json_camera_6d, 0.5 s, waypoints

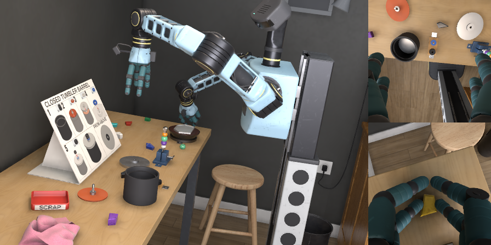R 34 3 2370, 15 70 70, 86 25 -43, 1, tips 19 -8 129, 19 9 129, -19 15 131, -19 -17 131. L -152 -115 1600, -11 95 29, 12 -28 95, 112, tips 19 66 131, 19 -66 131, -19 -66 131, -19 66 131. Base. Camera 719, 12 -95 -29
{"right": {"position": [0.034, 0.003, 2.370], "rotation": [0.480, -0.668, 0.568, 0.865, 0.253, -0.434], "gripper": 0.001, "thumb": [0.019, -0.008, 0.129], "index": [0.019, 0.009, 0.129], "middle": [-0.019, 0.015, 0.131], "ring": [-0.019, -0.017, 0.131]}, "left": {"position": [-0.152, -0.115, 1.600], "rotation": [-0.986, -0.145, 0.084, 0.122, -0.277, 0.953], "gripper": 0.112, "thumb": [0.019, 0.066, 0.131], "index": [0.019, -0.066, 0.131], "middle": [-0.019, -0.066, 0.131], "ring": [-0.019, 0.066, 0.131]}, "base": [0.000, 0.000, 0.000]}

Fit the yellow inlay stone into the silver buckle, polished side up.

{"right": {"position": [0.042, -0.040, 2.300], "rotation": [0.423, -0.684, 0.594, 0.899, 0.231, -0.373], "gripper": 0.000, "thumb": [0.019, -0.008, 0.129], "index": [0.019, 0.008, 0.129], "middle": [-0.019, 0.006, 0.128], "ring": [-0.019, -0.008, 0.129]}, "left": {"position": [-0.152, -0.115, 1.599], "rotation": [-0.986, -0.146, 0.083, 0.122, -0.278, 0.953], "gripper": 0.112, "thumb": [0.019, 0.066, 0.131], "index": [0.019, -0.066, 0.131], "middle": [-0.019, -0.066, 0.131], "ring": [-0.019, 0.066, 0.131]}, "base": [0.000, 0.000, 0.000]}
